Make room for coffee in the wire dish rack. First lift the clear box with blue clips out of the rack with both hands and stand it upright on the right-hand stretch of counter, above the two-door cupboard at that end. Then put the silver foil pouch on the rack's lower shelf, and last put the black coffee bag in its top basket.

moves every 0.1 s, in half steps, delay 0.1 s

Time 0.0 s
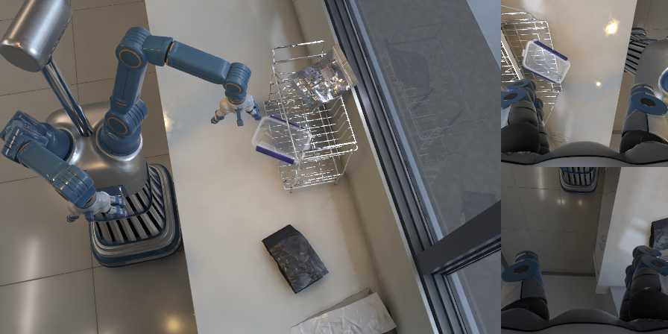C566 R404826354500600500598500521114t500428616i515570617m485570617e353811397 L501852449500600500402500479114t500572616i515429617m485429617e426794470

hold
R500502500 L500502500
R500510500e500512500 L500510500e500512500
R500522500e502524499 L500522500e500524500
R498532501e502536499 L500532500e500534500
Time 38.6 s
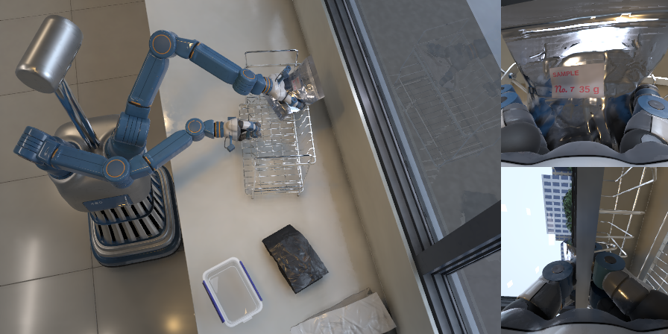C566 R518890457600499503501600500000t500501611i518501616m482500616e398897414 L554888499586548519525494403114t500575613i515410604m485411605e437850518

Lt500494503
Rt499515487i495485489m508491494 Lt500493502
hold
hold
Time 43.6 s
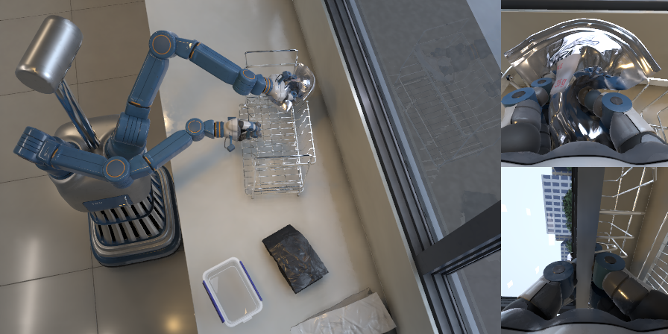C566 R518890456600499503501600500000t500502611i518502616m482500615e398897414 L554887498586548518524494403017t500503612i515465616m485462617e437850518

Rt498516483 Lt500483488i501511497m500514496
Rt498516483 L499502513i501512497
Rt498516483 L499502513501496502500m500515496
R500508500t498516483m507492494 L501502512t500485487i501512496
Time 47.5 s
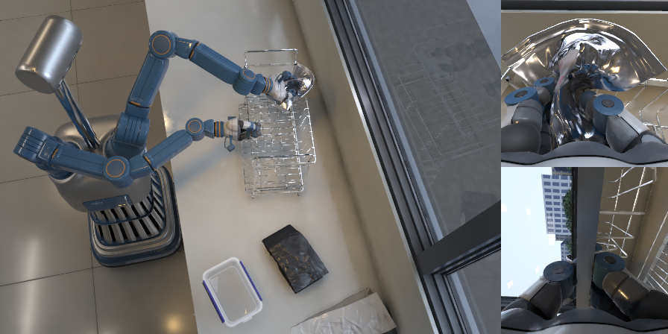C566 R518890457600499504501600500000t500502611i518501616m482500616e398897414 L554887498586548519524495403011t500499612i515467617m485464617e437850517

Rt497517482
Rt497517482
Rt497517482
Rt497517482m508494496
Rt497517482
Rt497517482
Rt497517481
Rt497517481
Rt497517481 L501502512
Rt497517482 L503490512503506505500
Rt497517482 L510476515506514508500
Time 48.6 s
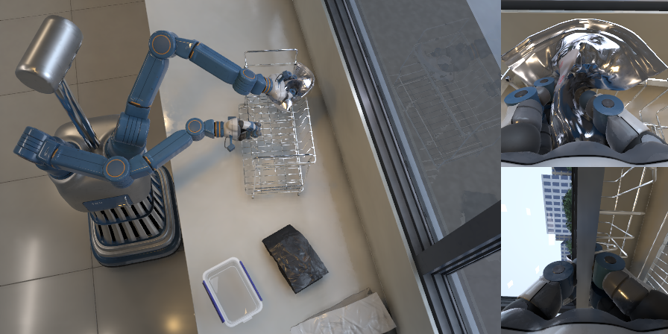C566 R518890457600499504501600500000t500502611i518501616m482500616e398897414 L554887498586549518523495403010t500499613i515467617m484464617e436850517

Rt498516483i496488491m505490493 L520464515507514510500
Rt498516483 L531460517506512508500m501514496
Rt498516483 L540462519503508508500
Rt498516483m505491494 L547470519501502504500
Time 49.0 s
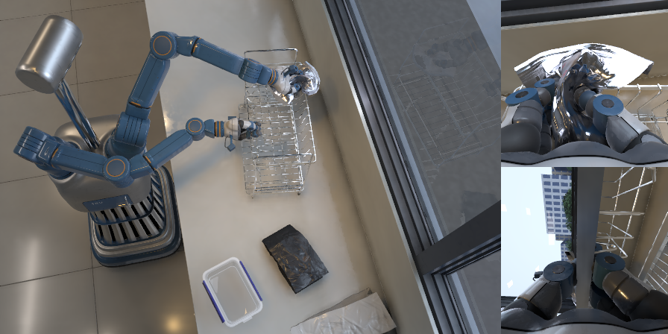C566 R518890457600499504501600500000t500502611i518502616m482500615e398897415 L558880500583555510513500401009t500498612i513467617m483466616e438849516

Rt498516483 L554478519501500502500i503512496
Rt498516483 L558486521501498502500
Rt500512490i498486489m503487490 L560492524501498502500t500488489
L561496526503498501500
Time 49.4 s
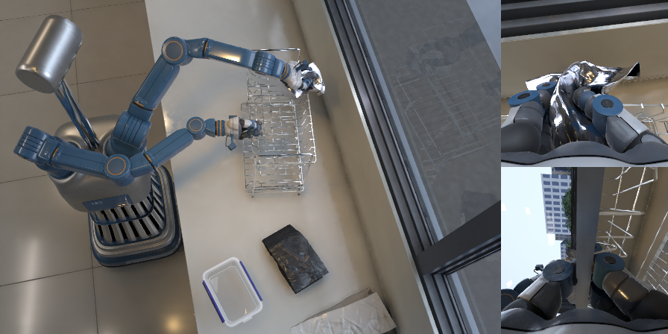C566 R519890458600499504501600500000t500501611i517501616m482500615e399897416 L568877502579560509512499401007t500498612i508467616m479467615e448854513

L564498529
L566500532504498495500
L565502535504498495500
L564504536i512512496m509507501
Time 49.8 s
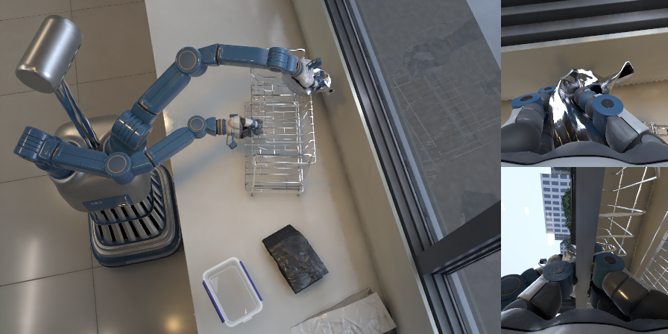C566 R520890460600500504500600500000t500500613i517501616m481499615e399896418 L577877504576565509513498401006t500499613i502468616m475472612e460860507

L550504531t500486487
L532508515
L519504514506502491500i516513497
Lt500487488m511501504
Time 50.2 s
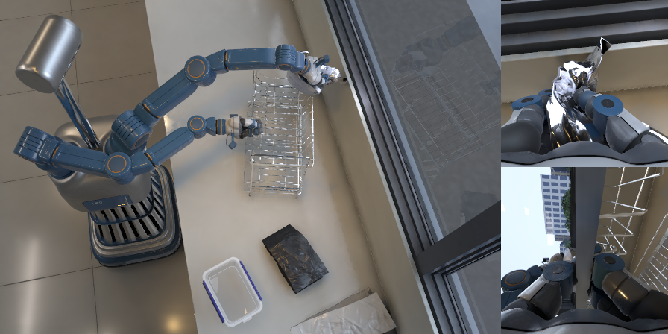C566 R519890459600500503500600500000t500500613i517501616m481500615e399896417 L582877506575565510515499401003t500498612i499467615m473477610e468865500

hold
hold
hold
hold
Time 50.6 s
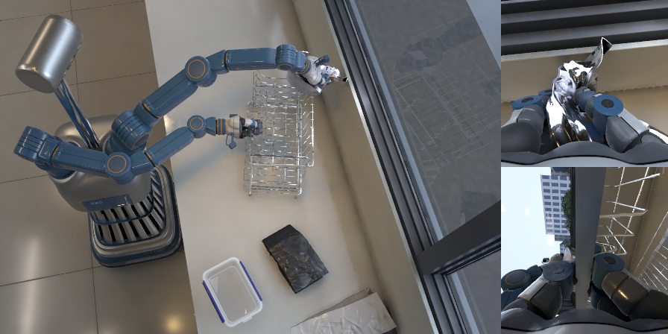C566 R519890459600500503500600500000t500500613i517501616m481500615e399896417 L582877506575565511515499401003t500498612i499467615m473477610e468865500

hold
R478506471 L525514515507504488500
R466508465 L531524517505502487500
R463508460 L532528519505502487500
R463510457 L535528520507502485500
